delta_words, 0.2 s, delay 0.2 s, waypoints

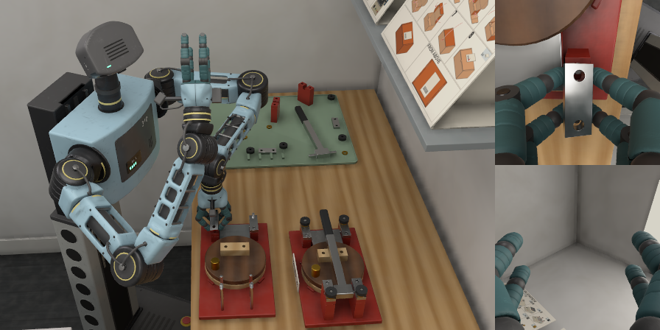R -114 603 1161, -2 -75 66, 1 -66 -75, 99, tips 19 -58 131, 19 58 131, -19 58 131, -19 -58 131. L -102 1216 1251, 1 100 1, -100 2 -4, 17, tips 18 17 130, 19 -16 130, -19 -10 128, -19 10 128. Base. Camera 1282, 0 63 78, 100 0 0

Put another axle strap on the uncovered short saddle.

R right 0 tipaway 0 open 1t500500500i500500500m500499500 L down 2 away 1 cw 1 tipleft 1 close 17t500492497i500512496m500508498r500492497 B500500500
